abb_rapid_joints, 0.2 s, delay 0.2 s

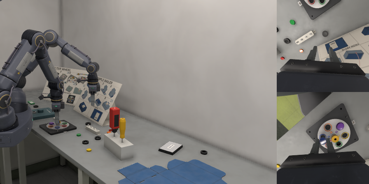R joints -54 53 -10 109 -11 33 57, 314 78 66, -1 0 -100, 0 100 0, 24. L joints -12 42 -4 85 -20 58 16, 531 151 152, 0 0 -100, 8 100 0, 41. Torso joints 588. Base. Camera 443 -1583 651, 21 95 -24, 98 -21 4
T_ROB_R: MoveAbsJ [-53.6,53.5,-9.5,109.5,-10.5,32.7,56.6], vmax, fine, tool0;
T_ROB_R: g_MoveTo 23.8;
T_ROB_L: MoveAbsJ [-12.4,41.8,-4.5,85.1,-20.0,57.9,15.6], vmax, fine, tool0;
T_ROB_L: g_MoveTo 40.7;
Set_torso [587.5];
Set_base [0.0,0.0,0.0];

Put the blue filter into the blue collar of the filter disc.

T_ROB_R: MoveAbsJ [-53.1,56.0,-9.7,109.3,-10.7,30.2,56.6], vmax, fine, tool0;
T_ROB_R: g_MoveTo 17.9;
Set_base [0.0,0.2,0.0];
